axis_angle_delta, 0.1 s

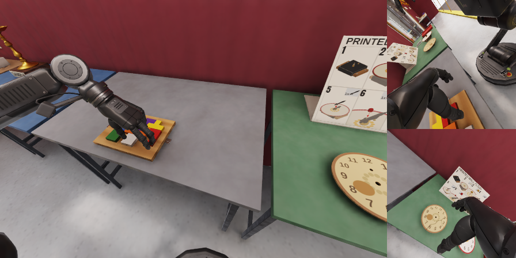R 366 -344 1094, 0 0 -100, 100 0 0, 96, tips 15 -12 123, 21 106 124, 4 106 125, -13 107 122, -28 104 102. L 410 303 867, 1 1 -100, 8 100 1, 82, tips 14 2 125, 24 -95 126, 6 -96 125, -10 -40 66, -21 -39 60. Base. Head 17 33. Camera 201 27 1202, 64 25 -73, 29 -95 -7

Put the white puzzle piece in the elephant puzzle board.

right position: 0.0 0.0 0.0; rotation: 0.98 0.15 0.16 0.1
left position: -2.7 -5.1 1.2; rotation: -0.88 0.48 0.00 0.4; gripper: 8.2; thumb: 0.0 0.0 0.0; index: 0.0 0.0 0.0; middle: 0.0 0.0 0.1; ring: 0.0 0.0 0.0; little: 0.0 0.0 0.0
base: 0.0 0.0 0.0
